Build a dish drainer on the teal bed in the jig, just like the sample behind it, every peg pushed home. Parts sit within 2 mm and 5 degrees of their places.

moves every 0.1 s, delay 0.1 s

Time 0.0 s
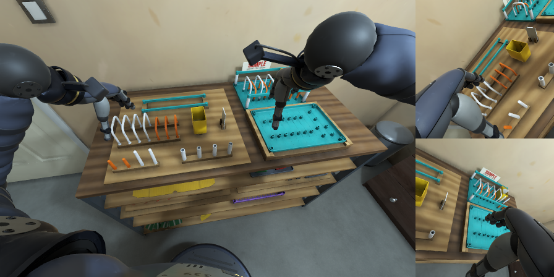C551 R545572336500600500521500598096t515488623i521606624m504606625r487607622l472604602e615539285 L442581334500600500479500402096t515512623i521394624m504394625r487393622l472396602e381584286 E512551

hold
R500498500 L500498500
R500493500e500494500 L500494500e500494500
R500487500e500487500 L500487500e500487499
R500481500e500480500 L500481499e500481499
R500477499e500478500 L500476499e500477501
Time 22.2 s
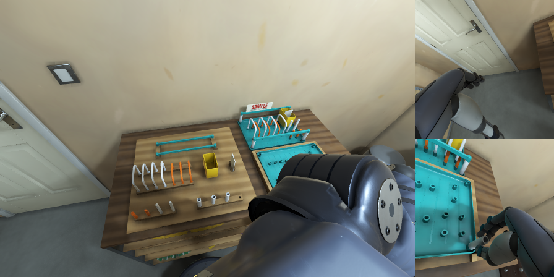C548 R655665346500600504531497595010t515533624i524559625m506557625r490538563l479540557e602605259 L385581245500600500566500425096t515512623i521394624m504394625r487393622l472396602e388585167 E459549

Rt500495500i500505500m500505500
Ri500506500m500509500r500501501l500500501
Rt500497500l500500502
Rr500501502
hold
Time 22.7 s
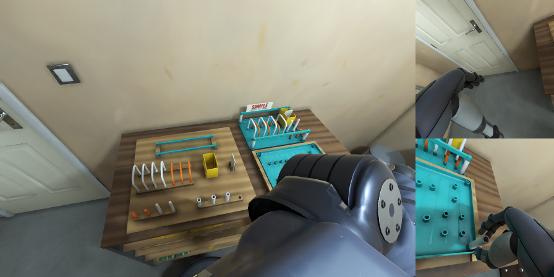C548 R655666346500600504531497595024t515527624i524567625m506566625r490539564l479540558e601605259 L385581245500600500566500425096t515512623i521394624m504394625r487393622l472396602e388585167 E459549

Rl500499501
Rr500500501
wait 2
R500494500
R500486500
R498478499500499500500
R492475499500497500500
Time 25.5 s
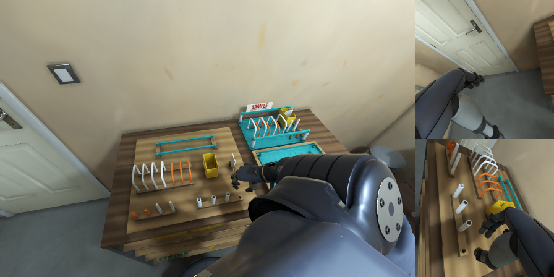C548 R529656326500600500409500540026t515526624i524567625m506568625r490540566l478539559e591612251 L385581245500600500566500425096t515512623i521394624m504394625r487393622l472396602e388585167 E459549

R480511497500493501500
R492513498
R498509499
R500503500500500500500
R500500501
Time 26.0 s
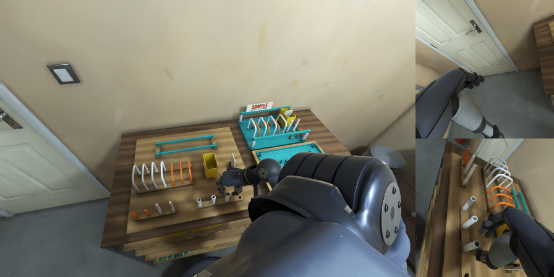C548 R522661324500600500405500532026t515526624i524567625m506568625r490540566l478539559e590615254 L385581245500600500566500425096t515512623i521394624m504394625r487393622l472396602e388585167 E459549

hold
R500501500
R500503500
R500507500
R500514501
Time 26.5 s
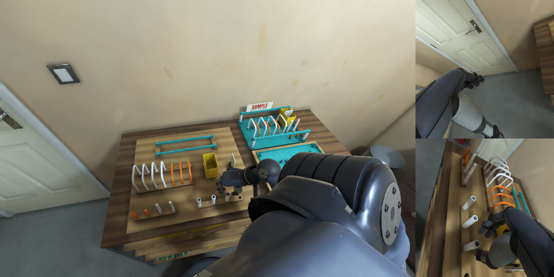C548 R522662325500600500405500532026t515526624i524567625m506568625r490540566l478539559e589615254 L385581245500600500566500425096t515512623i521394624m504394625r487393622l472396602e388585167 E459549

R500519501
R500516501e495503498
R500511501e496503498
Re498501499
hold
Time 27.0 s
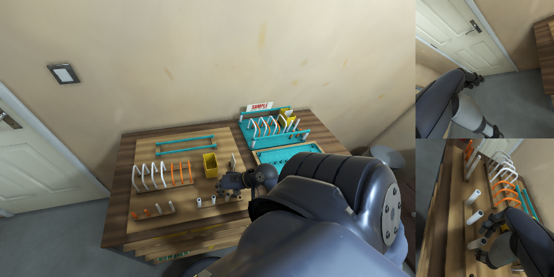C548 R522669325500600500405500532026t515526624i524567625m506568625r490540566l478539559e588616254 L385581245500600500566500425096t515512623i521394624m504394625r487393622l472396602e388585167 E459549

hold
hold
Rt500504500i500495500m500496500
hold
Ri500495500m500496500
Rt500503500i500495500m500496500
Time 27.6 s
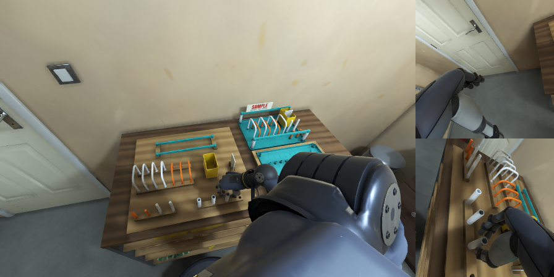C548 R522669325500600500405500532019t515530624i524563625m506565625r490540566l478539559e587616254 L385581245500600500566500425096t515512623i521394624m504394625r487393622l472396602e388585167 E459549

Rt500503500i500495500m500496500
Ri500495500m500496500
Rt500503500i500495500m500496500
Rt500499500i500499500m500496500
Rm500496500
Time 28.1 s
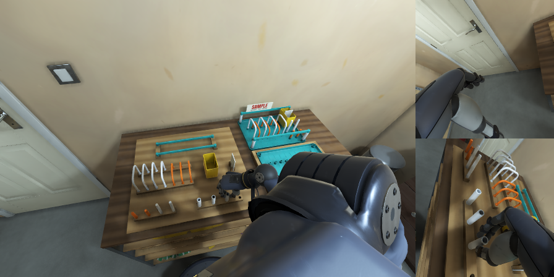C548 R522669325500600500405500532011t515532624i524558626m506559625r490540566l478539559e587616254 L385581245500600500566500425096t515512623i521394624m504394625r487393622l472396602e388585167 E459549

Rm500495500
Rm500495500
Rm500498500
Rt500504499i499498499m500500499r500501499
Rm500501499r500501498l501500498
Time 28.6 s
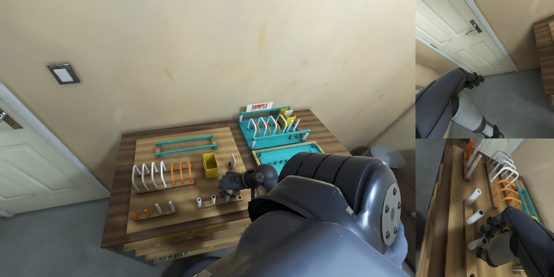C548 R522669325500600500405500532011t515530624i524558626m506554626r490540566l478539559e587616254 L385581245500600500566500425096t515512623i521394624m504394625r487393622l472396602e388585167 E459549

Rt500505499i500497499
Rt500503500i500498500m500499500r500500498
Rl500501499
hold
Rt501503499r500500499
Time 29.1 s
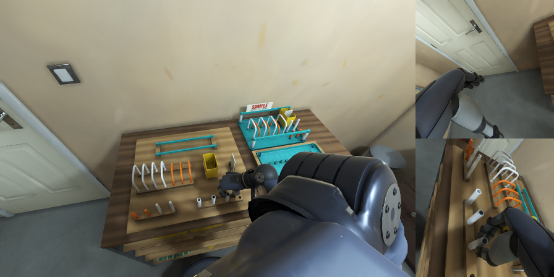C548 R522669325500600500405500532010t514531624i524557626m506555625r490541563l479540557e587616254 L385581245500600500566500425096t515512623i521394624m504394625r487393622l472396602e388585167 E459549

Rr500499500
hold
Rr500499500
Rr500499500
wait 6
R500495500
R501488500
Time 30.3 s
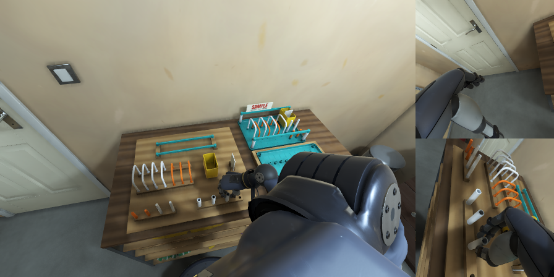C548 R522669325500600500405500532010t515531624i524557626m506555625r490539563l479540557e588616254 L385581245500600500566500425096t515512623i521394624m504394625r487393622l472396602e388585167 E459549

R502478501
R504473502500501500500
R512479507500505500500e504497499
R522490513500510500500
R536497521500515500500
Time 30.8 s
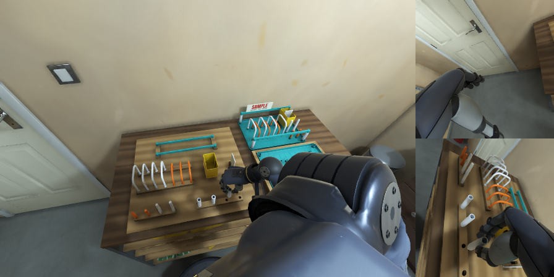C548 R524659326500600500406500535010t515531624i524557626m506555625r490539563l479540557e590614254 L385581245500600500566500425096t515512623i521394624m504394625r487393622l472396602e388585167 E459549

R547499528500520500500
R554500532500523500500e501498495
R556501534500524500500e498501499
R557501534500524500500e498502504
R557500535500524499500e499503508
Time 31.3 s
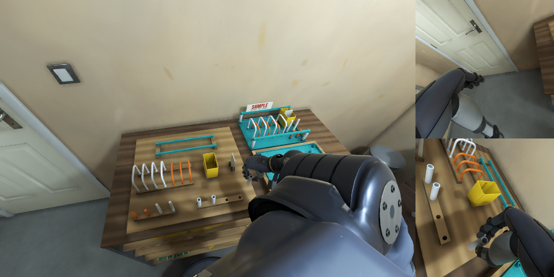C548 R552658343499600500428500569010t515531624i524557626m506555625r490539563l479540557e591613252 L385581245500600500566500425096t515512623i521394624m504394625r487393622l472396602e388585167 E459549

R557500535500525499500
R557500534500525499500
R557501534500525499500
R557501535500524499500
R557500535501524499500
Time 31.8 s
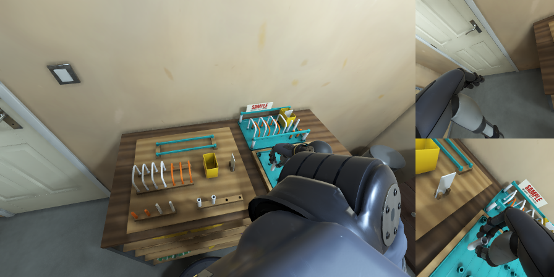C548 R579659359499600499462500592010t515531624i524557626m506555625r490539563l479540557e592614259 L385581245500600500566500425096t515512623i521394624m504394625r487393622l472396602e388585167 E459549

R557500535501525499500
R557500535500525499500
R557500535500525499500
R557500535500524499500
R557500535500524498500
